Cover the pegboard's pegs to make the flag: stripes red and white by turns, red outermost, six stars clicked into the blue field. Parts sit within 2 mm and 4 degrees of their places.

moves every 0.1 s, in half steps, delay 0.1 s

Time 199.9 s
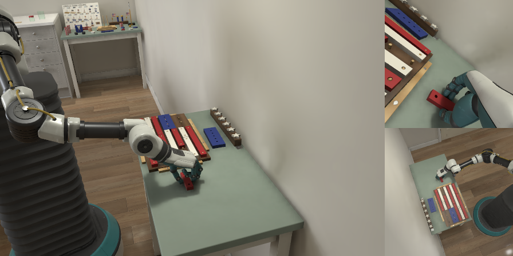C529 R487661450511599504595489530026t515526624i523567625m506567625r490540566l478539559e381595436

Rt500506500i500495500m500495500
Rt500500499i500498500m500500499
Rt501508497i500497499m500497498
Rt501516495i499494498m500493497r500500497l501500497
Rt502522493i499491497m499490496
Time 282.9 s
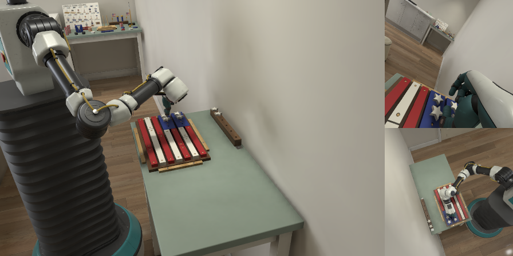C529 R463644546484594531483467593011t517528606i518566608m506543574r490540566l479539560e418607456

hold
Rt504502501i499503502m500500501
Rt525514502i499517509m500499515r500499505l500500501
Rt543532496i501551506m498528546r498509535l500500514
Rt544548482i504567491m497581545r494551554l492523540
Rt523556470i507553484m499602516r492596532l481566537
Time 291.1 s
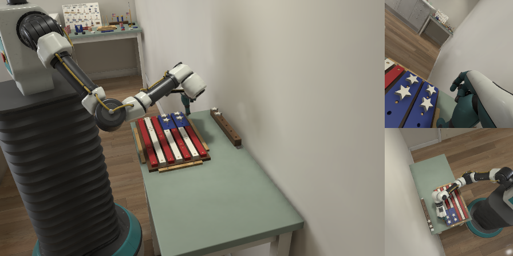C529 R485645550497596528481472594036t516510617i516578611m506544575r490540566l478539560e426613476

R531496506495502482500t501511496i501489500
R533496506495502482500t501510499i501495500
R533496508496504480500
R531498508496504480500t499499499i500498499m500500499r500500499l500501499
R531498506495504482500t500498500m501500500r500501500
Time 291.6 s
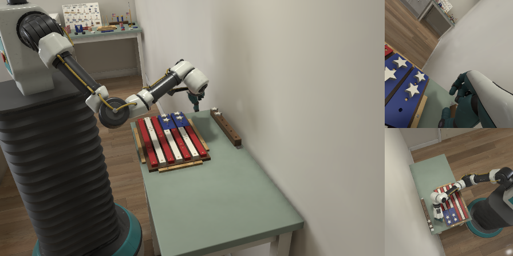C529 R495645552514596524480479596015t517525607i517568608m506543575r490540566l478539560e427614481

R531496506495504482500t500501500i500498500
R531496508495502482500r500500501l501500500
R533498508495502482500t500502500
R533498508497504482500t500502499i500497499m499500499r500500499
R531498506497504482500t500502500i500499500m499500500r500500499
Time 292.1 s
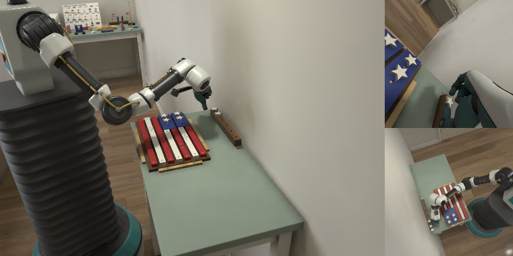C529 R504645553528594520480486597014t517526607i517566608m507543574r490540566l479539559e428615488

R531498506495504482500t500502499i500498499m499500499
R531500508494502480500t501501500i500501500m500500501r500500501
R531504508494502480500
R529510506495504482500i500501501
R524516504495504482500
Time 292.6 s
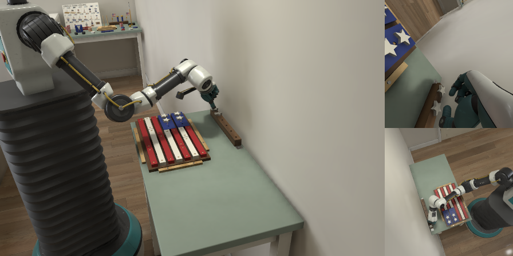C529 R515646555545588515481494598011t518528606i518565607m506543574r490540566l479539559e428616494

R516520505497504482500
R508522503497504482500
R502518502497502488500
R498512500
R498504500
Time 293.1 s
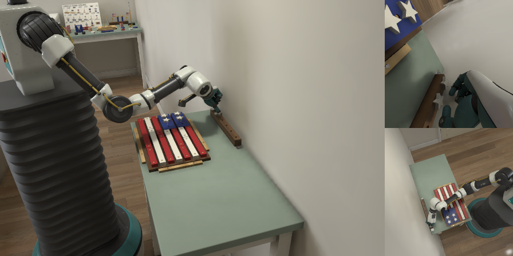C529 R520652556558581510483500599011t518528606i518566608m506543575r490540566l479539559e426618498

hold
hold
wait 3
R496494500
hold
hold
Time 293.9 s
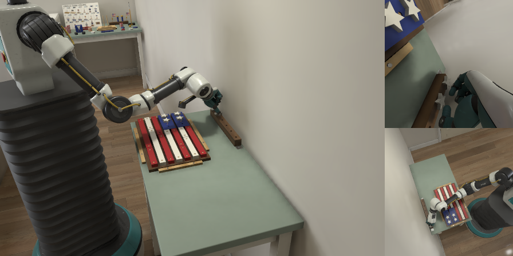C529 R520652556558581510483500599011t518528606i518566608m506543575r490540566l479539559e425619498

hold
R496504498500500498500
R496512498
R496516500
R496516500
R496514500
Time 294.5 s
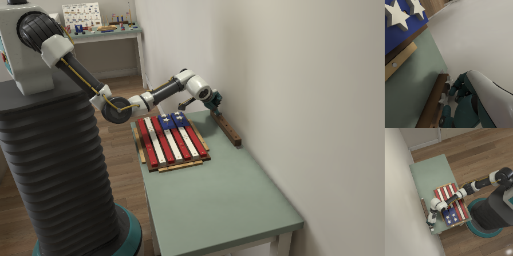C529 R520655556559580510483500599011t518528606i518566608m506543575r490540566l479539559e425619498

R496510500
hold
hold
R498498502t500505500i501495500
hold
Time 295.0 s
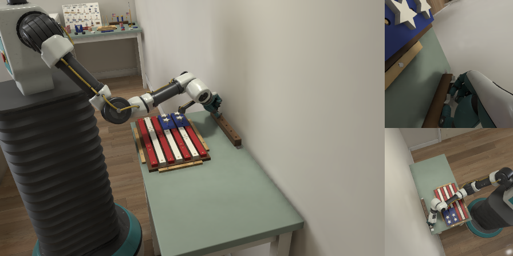C529 R519658556559580510483500599011t518528606i518565608m506543575r490540566l479539559e424620498

Ri500495500
Rt500502498i500496498m500500499r500500499
Rt501513493i502486492m500500497r500500497l500500498
Rt503522487i505479485
Rt502518490i504483489m500500497r500500497l501500497
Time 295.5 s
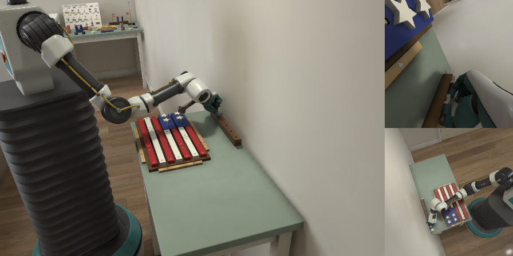C529 R520658556558581510483500599005t518532605i518561607m506543574r490540565l479539559e424619498

Rt501515493i503485492m500500497r500500497
Rt501512495i503487494m500500497r500500497l501501498
Rm500500497r500500497l500500498
Rt501513493i501486492m500500497r500500497l500500498
Rt502516491i501483490m500500497l500500498
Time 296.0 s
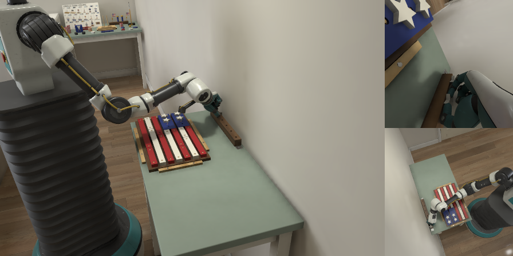C529 R520657556559580510483500599004t518533606i521561608m506543569r490540561l479540555e424619498

R498496500m500500497r500501497l500501498
R498486500t502512494i503487494m500500497l500501498
R498474500t501512494m500500497r500501498l500501498
R498466500m500501498r500501498
R496462500l500501499
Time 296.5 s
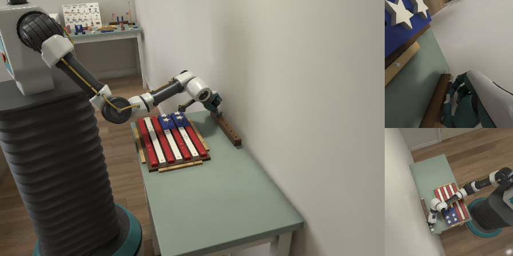C529 R520656556558581510483500599004t518533606i519561608m506543565r490541558l479541552e424619498

R492462499
R484464495m500501500r499502499
R463472485500496502500
R440478476500492506500
R417488468501490508500t502513493i500486492
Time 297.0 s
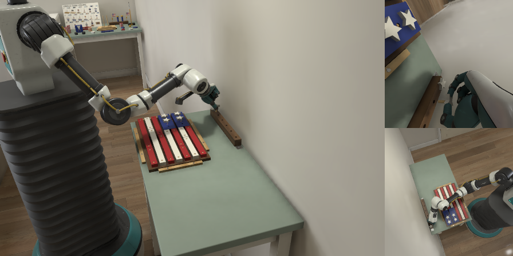C529 R517648555558580510483500599005t518533606i521561608m506545563r490542556l478542551e424619493

R405492463501490508500t503516491i501483489
R399496462499490508500t503519489i502481488
R401498463499490508500t503521487i505479486
R411504469501490508500t502524485i505477484
R426512474501490508500t503526483i506475482
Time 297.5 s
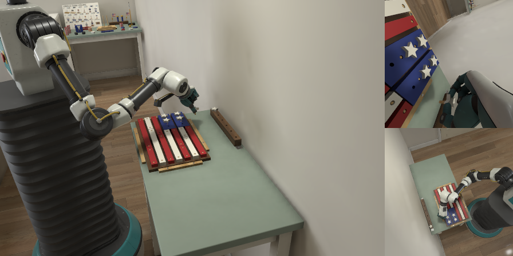C529 R492646544551585515474499596005t519533606i518561608m506545563r490543556l478542551e414617467

R453522484500492506500
R475530492t503524485i506476483m500500499
R492520499t502520488i505479486r500501499l500501499
Rt501516491i504483489m500501498r500501498
Rt501512494i503487492
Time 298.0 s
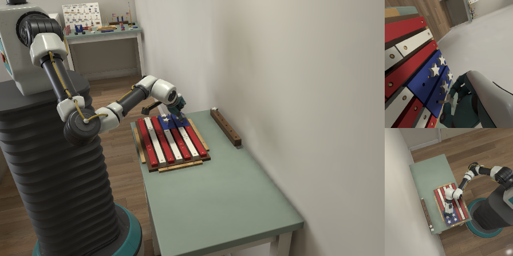C529 R480652540547586518469498595005t519533606i518561608m506545562r490543555l478542551e408613456

Rt500511494r500501500
Rm500499501r500500501
hold
R500498502
R500500504
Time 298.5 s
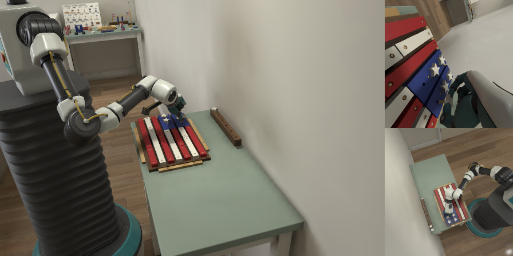C529 R480652540547586518469498595005t519533606i520561608m506545562r490544555l478543550e409613456

Rl501499501
R500498502
hold
hold
R498500502502504496500
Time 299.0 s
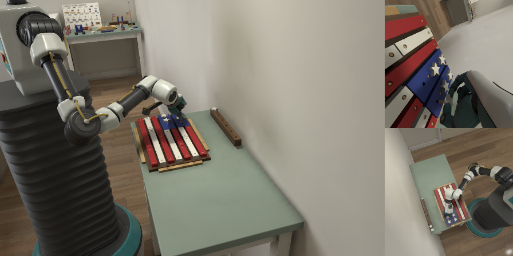C529 R480652540547586518469498595005t518533606i520561608m506545562r490544555l478542551e409613457

R498502502505508492500
R498502502
R498502502
R498504502
R498506502
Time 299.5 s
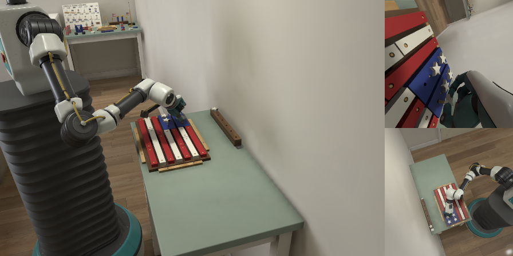C529 R480653540551584518472496596005t518533606i520561608m506545562r490544555l478542551e406614456

R498504502
hold
hold
R500512502
R500524502
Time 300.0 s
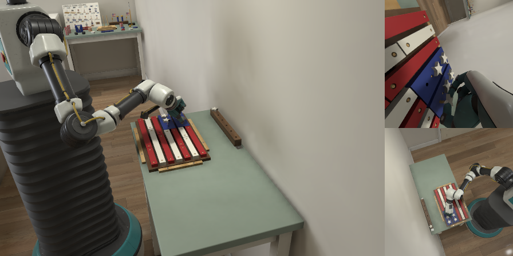C529 R480654540551584518472496596005t518533606i520561608m506545562r490544555l478542551e405615457

R498520502
Rt502512495
Rt503515493i502485491
Rt503517491i502482489
Rt503519490i503481488
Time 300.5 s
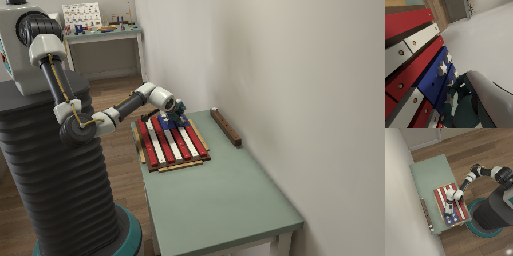C529 R480657540551584518472496596005t518533606i518561607m506545562r490544555l478542551e404617458

R500498502t503517492i504484490
R500496502t502515493i503485491
Rt502512495i502487493
Rt501508497i502491496
Rt501503499i501496498m500501499r500500499l500500499
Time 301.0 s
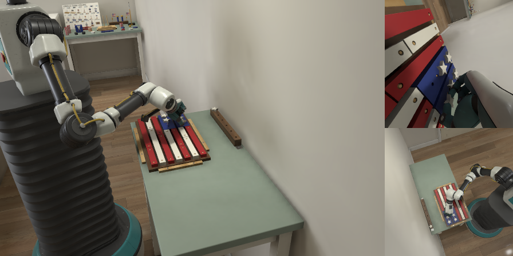C529 R480657540551584518472496596005t519532606i518561608m506545562r490544555l478542551e404617458

Rt500502499m500501500r500499500l500501500
Ri500497498m500500501r500499501l500500501
R500498502500494500500m500499503r500499502
R500498502500490500500l501499502
R500498502500492500500t500501500m500499502r500500502
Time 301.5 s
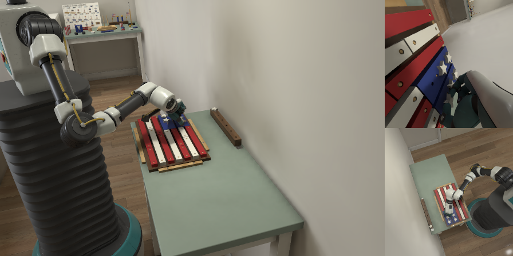C529 R480657540550584520469496595006t519532606i518562608m506545564r490543557l478542551e405616458

Ri501497499r500500501
Ri500499500m500500499r500500499l500500499
Rt500499500i500501500
Rt500497500i499503500r500500499
Ri500503500
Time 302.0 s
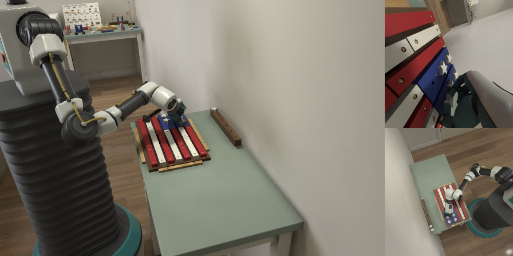C529 R480657540550584521467496594007t519531606i518563608m506545564r490542557l478541551e406615458

hold
R498494502m500499504r500499502l500500502
R498480502t499499500m500500506r500499504l500499503
R502466504m500500506l501497504
R524470520500506498500m500500506r500497504l501498505
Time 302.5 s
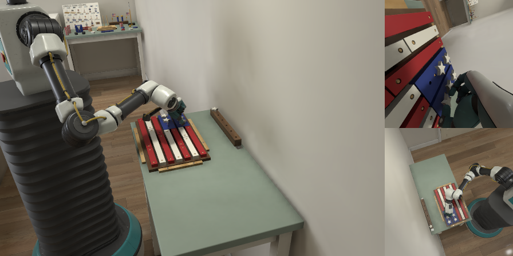C529 R481655540550584521467496594011t519529606i518565608m506544568r490541559l478541553e406615457

R549478540498512496500t499500500m500499505r500499505l500500503
R571488559498514494500l500500503
R581494568498516494500m500500502r500501503
R588498572498516494500r500500502l501500502
R586498570498514496500
